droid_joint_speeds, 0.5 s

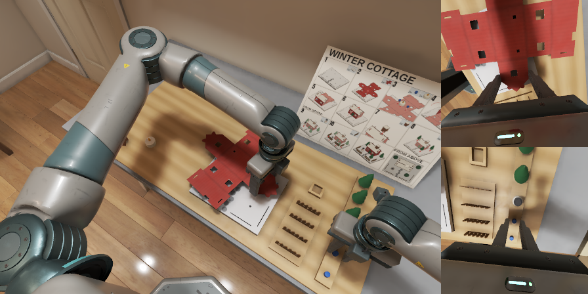R joints 96 39 -102 122 -91 81 -105, 502 -158 56, 1 0 -100, 15 -99 0, 29. L joints 97 30 -101 115 93 -81 170, 525 101 72, 0 0 -100, 100 -6 0, 77. Torso joints 627. Base. Camera 212 -34 759, 39 38 -84, 67 -74 -2

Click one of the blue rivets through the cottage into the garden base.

[0.00, 0.00, 0.00, 0.00, -0.01, 0.00, 0.00, 0.77, 0.64, -0.36, -0.87, -0.07, 0.44, 0.81, 0.04, 0.44, 0.003, 0.000, 0.000, 0.000]
